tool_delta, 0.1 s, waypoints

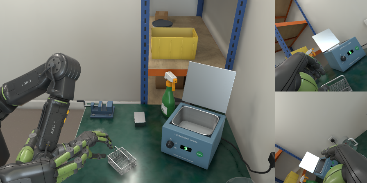R -173 397 429, 27 1 96, 96 7 -27, 96, tips 15 -12 123, 21 106 124, 4 106 125, -13 107 122, -28 104 102. L -116 685 680, 64 70 31, -55 70 -46, 25, tips 15 -27 124, 21 -66 125, 4 -67 125, -12 -67 122, -28 -69 109. Camera 792, 0 54 84, 100 0 0

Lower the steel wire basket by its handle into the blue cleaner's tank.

R500500501500500500500 L500493508500500500501t500500500m500501500r500499500l500500500
